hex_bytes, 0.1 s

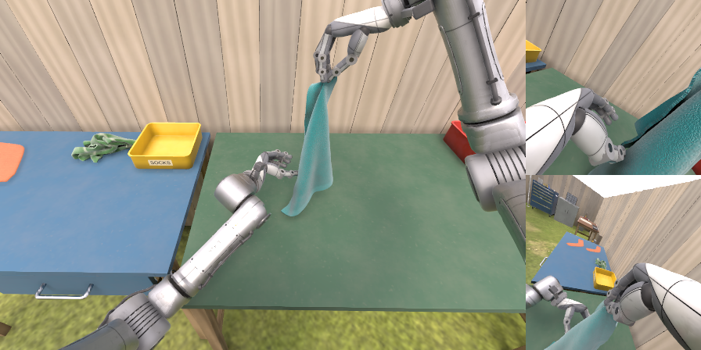R 145 213 545, -22 97 1, -87 -20 46, 0, tips 19 50 131, 26 56 134, 7 61 135, -11 54 132. L 86 500 575, 91 32 27, 29 0 -96, 48, tips 13 -19 134, 25 -83 135, 7 -83 135, -12 -84 131. Base. Head 0 43. Camera 645, 0 68 73, 100 0 0

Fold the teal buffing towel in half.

800800800800800800FFF8008008008008008008008008008008008008067F880F7FC81D7F38AE800800800800800800800800800800800800800800800800800
